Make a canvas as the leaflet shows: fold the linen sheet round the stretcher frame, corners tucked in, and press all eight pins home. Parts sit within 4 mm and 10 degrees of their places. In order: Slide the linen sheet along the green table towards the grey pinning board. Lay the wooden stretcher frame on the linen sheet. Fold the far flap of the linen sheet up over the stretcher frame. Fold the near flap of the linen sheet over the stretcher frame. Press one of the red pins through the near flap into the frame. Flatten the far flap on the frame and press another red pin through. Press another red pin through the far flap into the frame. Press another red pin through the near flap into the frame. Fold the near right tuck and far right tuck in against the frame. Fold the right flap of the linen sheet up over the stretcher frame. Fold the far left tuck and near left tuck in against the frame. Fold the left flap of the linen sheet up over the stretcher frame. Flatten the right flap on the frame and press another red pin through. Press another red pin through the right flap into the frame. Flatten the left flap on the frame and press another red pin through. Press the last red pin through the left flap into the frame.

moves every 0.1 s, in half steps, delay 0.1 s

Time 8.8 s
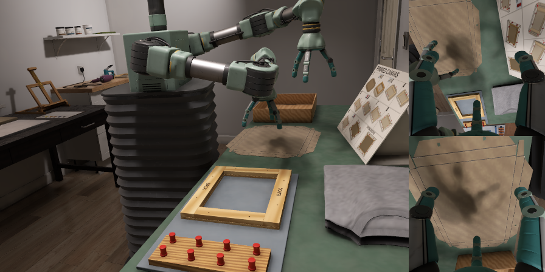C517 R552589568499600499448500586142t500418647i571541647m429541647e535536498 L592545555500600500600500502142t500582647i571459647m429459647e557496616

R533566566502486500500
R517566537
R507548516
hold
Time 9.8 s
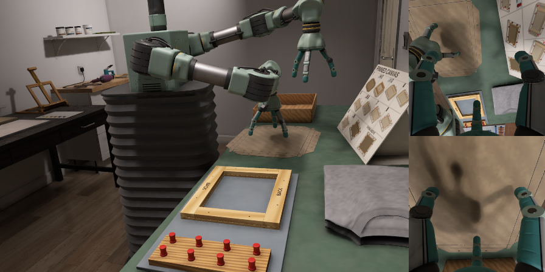C517 R558601579500600500442500581142t500418647i571541647m429541647e536543512 L592545555500600500600500502142t500582647i571459647m429459647e557496616

R496496498
R496494498
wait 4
R496512502
R496526504
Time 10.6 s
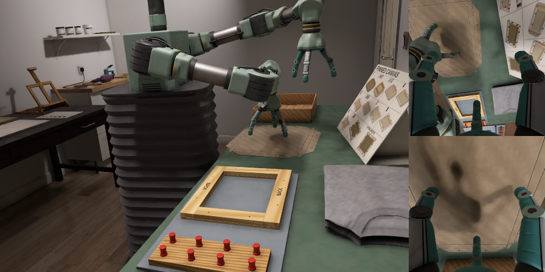C517 R558601579500600500442500581142t500418647i571541647m429541647e536543512 L592545555500600500600500502142t500582647i571459647m429459647e557496616

R494538506e495518508
R494540506e497512508
R496536504e498506506
R496530502e498506504
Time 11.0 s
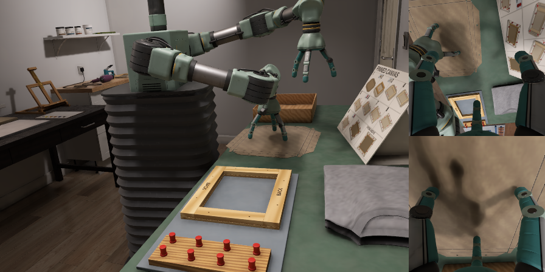C517 R557606580499600500442500581142t500418647i571541647m429541647e536545513 L592545555500600500600500502142t500582647i571459647m429459647e557496616

R498518500e500502504
R498516496500498500500
R499516480
R501516462500496500500
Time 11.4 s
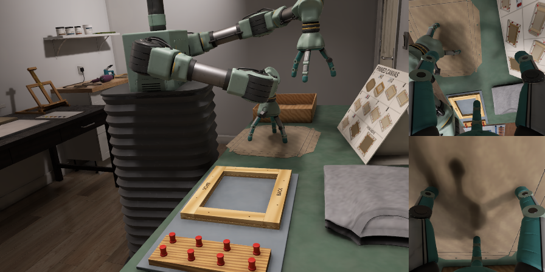C517 R557608580500600500442500581142t500417646i572541646m429541647e536544513 L592545555500600500600500502142t500582647i571459647m429459647e557496616

R504516442500494500500
R505516427500494500500
R504516419500492500500i500496501
R504516419i500495501
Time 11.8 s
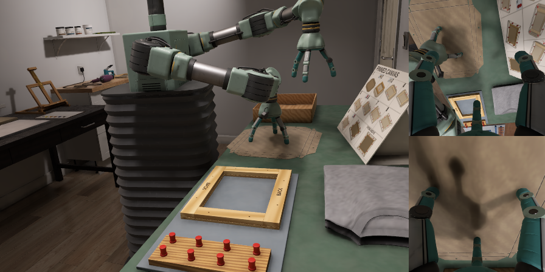C517 R558608575500600500440501580142t500418647i571545646m428543646e536543508 L592545556500600500600500502142t500582647i571459647m429459647e557496616

R505516423500492502500i500494501m502498501
R503516434m502497501
R501516452i500493502m503497502
Ri500493502m503497502
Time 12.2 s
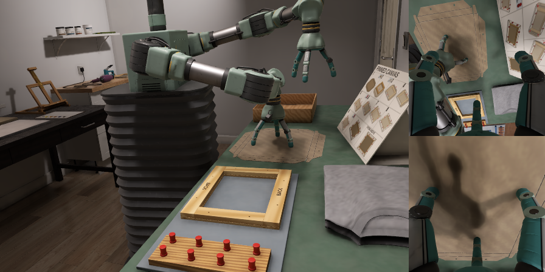C517 R559608564500600499437501577142t500418646i571544646m428542646e534541498 L592545555500600500600500502142t500582647i571459647m429459647e557496616

R497516482i500492502
hold
Ri501491502m504496502
hold
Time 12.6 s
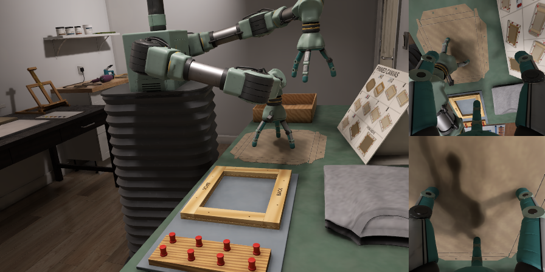C517 R559608562500600500436500577142t500418646i571543646m428542646e533541497 L592545556500600500600500502142t500582647i571459647m429459647e557496616

R497510488i500491501 L498498498500498500500
R497486488i500491501 L498498498500490500500
R495456486500498500500i500491501m504496502 L498498498500480500500
R489422481500494500500t500501501 L498498500500470500500
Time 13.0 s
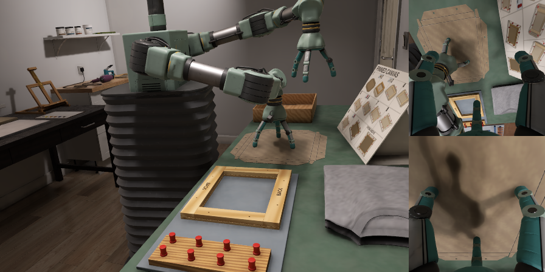C517 R559607561499600500437500577142t500417646i572537647m428541646e533541497 L592545555500600500600500504142t500582647i571459647m429459647e557496616

R478398469500488498500t500505500i495499500m505497500 L496498500500460500500
R458410439500476500500t500512500i488499499m509496499 L494496502500454500500
R437434406500464500500i489500499m508496499 L494496502500452500500
R423460381500456500500t500510500i490499499m509496499 L496498500500450500500
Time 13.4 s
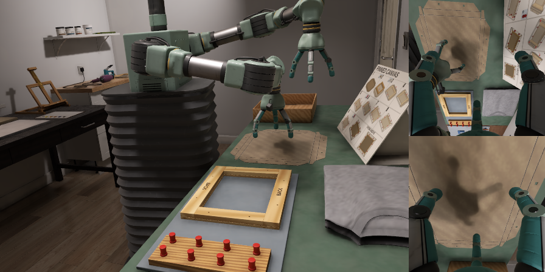C517 R556594555500600500431500573128t500426647i563533647m438535647e533533491 L592545555500600500597500524142t500582647i571459647m429459647e558496616

R418472367500452500500t500507500i490496500m509495500 L498500500500450500500
R416478366500452500500t500506500i490495500m510495500 L498500498500450500500
R416482366500454502500t500506500i490494500m510494500 L498498500500452500500
R414484366500456502500t500507500i490494500m510495500 L496496502500452500500
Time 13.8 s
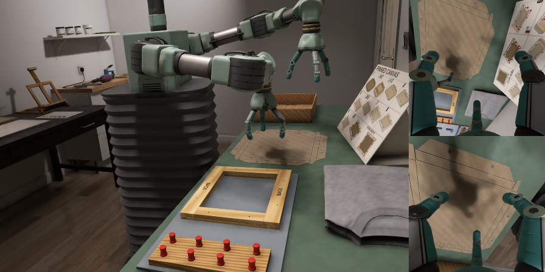C517 R544590535501600500415500553106t500436647i551529647m449530647e524527471 L592545555500600500587500549142t500582647i571459647m429459647e558497616

R414486366498456502500t500508500i490494500m510494500 L496496504500452500500
R414490366498458500500t500508500i490494500m510494500 L496498504500450500500
R416494366498460500500t500508500i491495500m509494500 L496498502500450500500
R416496368500462500500t500509500i496498500m504497500 L498498502500450500500
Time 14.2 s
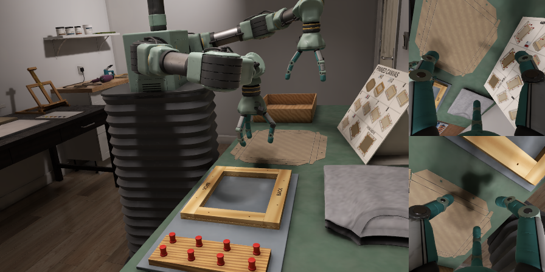C517 R532588514500600500405500532081t500445647i539522647m460523647e507522452 L592545555500600500572500570142t500582647i571459647m429459647e558498616

R416496368500462502500t500509500i496498500m504498500 L498498502500450498500
R416496368500462502500t500511500i498499500 L498498502500452500500
R416496368498462500500t500509498i486492496m514492496 L496498504500452500500
R416496368498462500500t500503500i499500500m501500500 L498498504500460500500
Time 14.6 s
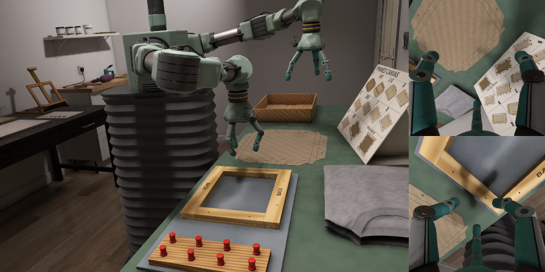C517 R518588491500600501401500510061t500459647i533519646m468519646e475518436 L592545555500600500548500588142t500582647i571459647m429459647e558499616

R416496368498460500500t500501500 L498498504500468500500
R416496366500460500500 L498498504500480500500
R416498366500460500500
R416498366500462500500
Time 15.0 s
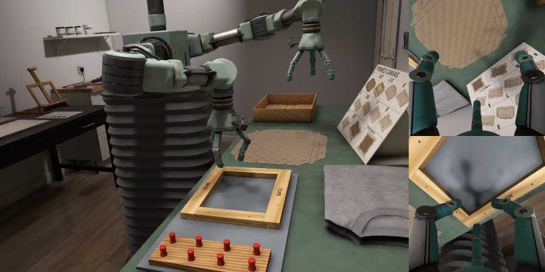C517 R507588473500600501400500492063t500460647i534520647m466520647e454517432 L592545555500600500536500593142t500582647i571459647m429459647e558500616

R416496366498462500500 L496498502
R416496366498462500500e370498527
R416498368498460500500e386500530
R423510375498462500500e408498527
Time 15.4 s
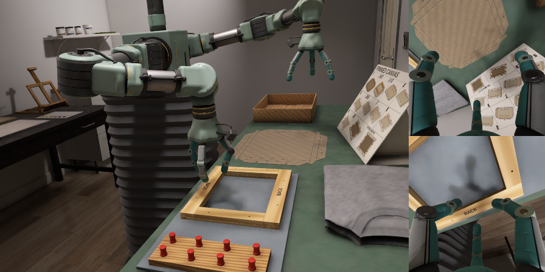C517 R494588452500600501404500473064t500460647i534520647m466520647e429516434 L592545555500600500535500594142t500582647i571459647m429459647e558500615

R430526389498466500500e434502525
R448546421498476500500e465500513
R469556452e490504505
R485546481
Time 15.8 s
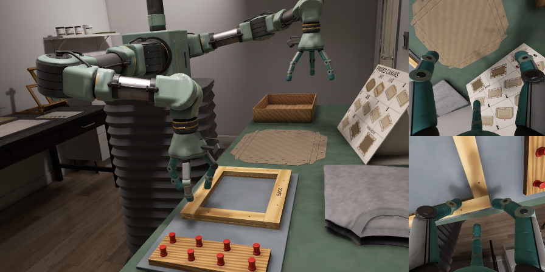C517 R484592435500600500410500457064t500460647i534520647m466520647e416516438 L592545555500600500535500594142t500582647i571459647m429459647e558500615

hold
hold
hold
hold
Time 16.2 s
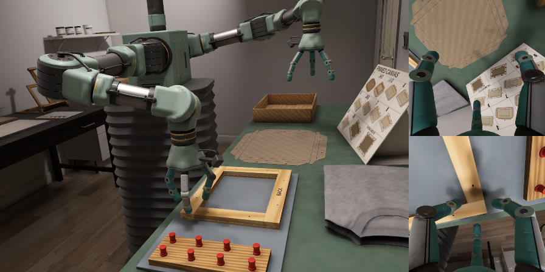C517 R483597433500600500410500456064t500460647i534520647m466520647e416517438 L592545555500600500535500594142t500582647i571459647m429459647e558500615

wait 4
R500496504
hold
R500496504
hold
hold
